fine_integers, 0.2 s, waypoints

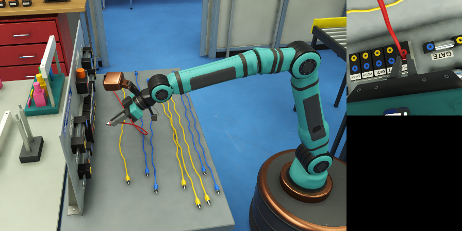R 959 281 1004, 78 24 -58, -29 96 1, 14. Camera 617 1256 1803, 9 -79 -61, -99 -11 0
95906,28138,100396,-3164,21664,1736,1387

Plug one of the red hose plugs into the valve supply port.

97467,28033,100092,-3022,21677,1538,0
